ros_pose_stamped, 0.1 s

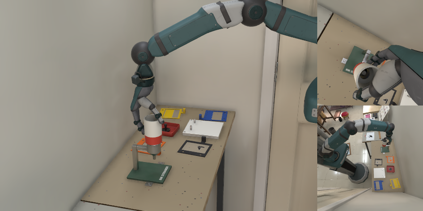R 575 363 189, -60 4 -80, 80 -5 -60, 73, tips 17 3 125, 23 92 126, 7 91 125. Camera -65 1324 743, 49 -78 -39, -85 -52 -4
pose: {position: {x: 0.5747, y: 0.3633, z: 0.1892}, orientation: {x: -0.691, y: -0.649, z: 0.217, w: 0.231}}
gripper: {position: 0.0732}
thumb: {thumb_x: 0.0172, thumb_y: 0.0031, thumb_z: 0.1250}
index: {index_x: 0.0234, index_y: 0.0916, index_z: 0.1262}
middle: {middle_x: 0.0067, middle_y: 0.0910, middle_z: 0.1254}

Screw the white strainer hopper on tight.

pose: {position: {x: 0.5759, y: 0.3615, z: 0.1880}, orientation: {x: -0.834, y: -0.452, z: 0.151, w: 0.278}}
gripper: {position: 0.0584}
thumb: {thumb_x: 0.0166, thumb_y: 0.0145, thumb_z: 0.1258}
index: {index_x: 0.0233, index_y: 0.0890, index_z: 0.1268}
middle: {middle_x: 0.0064, middle_y: 0.0876, middle_z: 0.1253}
